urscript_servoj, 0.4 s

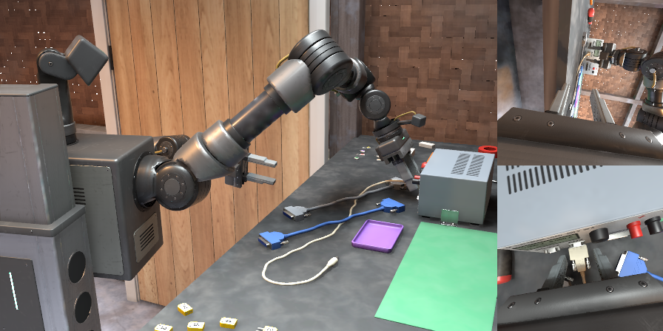R joints -13 133 -12 93 -72 13 21, 347 -741 41, -11 -49 -87, -98 21 0, 50. L joints 78 -17 -82 86 -18 -7 -17, 353 -389 43, -14 -98 -14, -13 -12 98, 39. Torso joints 425. Camera -966 -694 523, 91 25 -32, 25 -97 -4
servoj([-0.2243, 2.3281, -0.2146, 1.6226, -1.2526, 0.2291, 0.3681]) # right
rq_move(139) # right
servoj([1.3653, -0.2948, -1.4249, 1.5051, -0.3082, -0.1169, -0.3041]) # left
rq_move(164) # left
set_torso([0.425])

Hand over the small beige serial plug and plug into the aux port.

servoj([-0.2209, 2.3472, -0.1987, 1.6392, -1.2659, 0.2435, 0.3844]) # right
servoj([1.3652, -0.2941, -1.4247, 1.5061, -0.3080, -0.1176, -0.3041]) # left
